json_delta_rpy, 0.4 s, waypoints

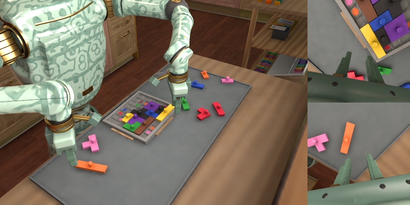R 445 -315 916, 0 0 -100, 78 -62 0, 34. L 551 66 879, -1 -1 -100, -69 73 0, 34. Base. Camera 929 -578 1491, -47 63 -62, 82 57 -3

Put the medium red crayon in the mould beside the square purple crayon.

{"right": {"position": {"x": -0.1, "y": 0.1, "z": 0.0}}, "left": {"position": {"x": 99.4, "y": 134.0, "z": -14.8}, "rotation": {"roll": 0.2, "pitch": -0.3, "yaw": -9.4}}, "base": {"forward": 0.0, "left": -0.1, "turn_left": 0.0}}
